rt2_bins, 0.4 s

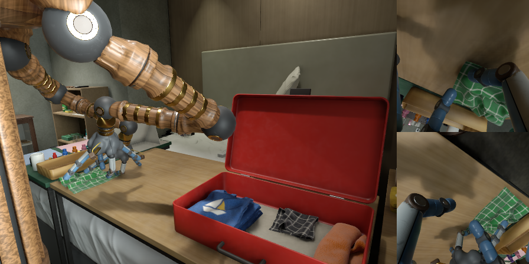R 316 157 126, 6 33 -94, 17 93 34, 40, tips 0 -30 179, 146 0 157, 0 30 179, -146 0 158. L 484 371 27, -5 51 -86, -20 -85 -49, 35, tips 0 25 177, 140 0 163, 0 -30 178, -146 0 157. Base. Camera -184 -768 502, 75 63 -23, 64 -77 -4

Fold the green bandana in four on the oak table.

0 128 128 128 128 128 128 203 128 128 128 128 128 128 128 128 128 128 128 128 144 121 128 128 128 128 185 128 132 129 128 128 128 128 128 128 128 128 128 128 128 128
